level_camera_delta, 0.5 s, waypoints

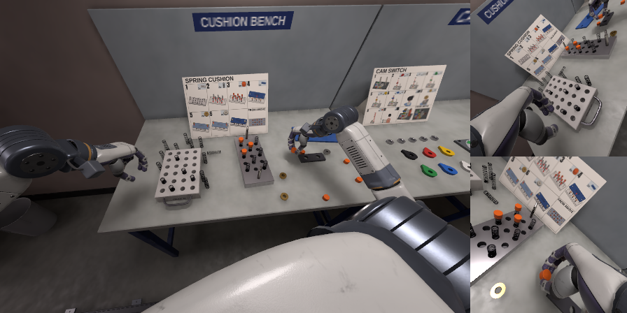R 254 486 460, -5 99 -12, -35 10 93, 15, tips 15 31 124, 24 61 125, 7 61 126, -10 42 56, -22 41 51. L -300 394 273, 0 100 0, -37 0 -93, 25, tips 15 -27 124, 24 -67 125, 6 -67 126, -10 -40 66, -21 -39 59. Base. Camera 586, 0 76 65, 100 0 0

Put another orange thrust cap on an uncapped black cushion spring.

R395495580494504504485t501515496i499494498m500493497r500501500l500501500 L500500500500500500501t500500500i500500500m500500500r500500500l500500499 B500500500
